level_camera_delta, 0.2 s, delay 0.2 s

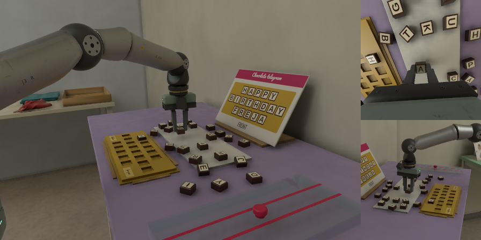R -12 275 871, 0 100 0, 97 0 25, 27. Camera 322, -1 27 96, 100 4 0

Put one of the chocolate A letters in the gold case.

R464479486500548500496
